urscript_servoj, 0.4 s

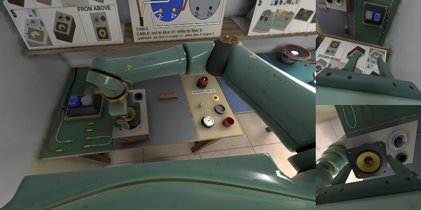R joints 87 -5 -94 94 -133 106 -26, 346 100 177, 0 -1 -100, 100 3 0, 104. L joints 120 -5 87 56 -45 -130 -3, 578 422 473, 23 -11 -97, 3 99 -11, 53. Torso joints 358. Base. Head -5 59. Camera 126 -5 596, 51 -4 -86, -9 -100 0
servoj([1.5146, -0.0817, -1.6432, 1.6368, -2.3213, 1.8512, -0.4567]) # right
rq_move(14) # right
servoj([2.0872, -0.0951, 1.5243, 0.9747, -0.7905, -2.2669, -0.0595]) # left
rq_move(131) # left
set_torso([0.358])
set_base([0.000, 0.000, 0.0000])
set_head([-0.0852, 1.0363])

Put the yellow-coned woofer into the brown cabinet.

servoj([1.5058, -0.0823, -1.6502, 1.6335, -2.3261, 1.8433, -0.4537]) # right
rq_move(38) # right
servoj([2.0870, -0.0960, 1.5241, 0.9764, -0.7904, -2.2669, -0.0604]) # left
